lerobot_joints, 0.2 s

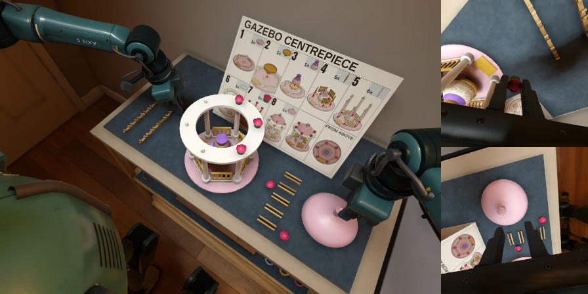R joints 118 64 -118 105 -80 84 127, 441 -334 179, 1 -1 -100, -100 0 -1, 34. L joints 96 44 -103 105 -90 69 12, 476 148 119, 14 -16 -98, 76 65 0, 22. Torso joints 372. Base. Camera 168 -213 647, 43 30 -85, 57 -82 0
{"right_j1.pos": 117.9, "right_j2.pos": 63.9, "right_j3.pos": -117.6, "right_j4.pos": 104.9, "right_j5.pos": -79.8, "right_j6.pos": 84.4, "right_j7.pos": 127.5, "right_grip.pos": 31, "left_j1.pos": 96.2, "left_j2.pos": 43.9, "left_j3.pos": -102.6, "left_j4.pos": 105.3, "left_j5.pos": -90.3, "left_j6.pos": 69.1, "left_j7.pos": 12.1, "left_grip.pos": 20, "t1.pos": 372.2, "forward.pos": 0.0, "left.pos": 0.0, "turn_left.pos": 0.0}

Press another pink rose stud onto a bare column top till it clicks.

{"right_j1.pos": 118.1, "right_j2.pos": 63.8, "right_j3.pos": -117.6, "right_j4.pos": 104.9, "right_j5.pos": -79.7, "right_j6.pos": 84.6, "right_j7.pos": 127.5, "right_grip.pos": 31, "left_j1.pos": 101.2, "left_j2.pos": 40.5, "left_j3.pos": -99.5, "left_j4.pos": 102.0, "left_j5.pos": -84.0, "left_j6.pos": 74.2, "left_j7.pos": 8.9, "left_grip.pos": 15, "t1.pos": 370.6, "forward.pos": -0.1, "left.pos": 0.0, "turn_left.pos": 0.0}
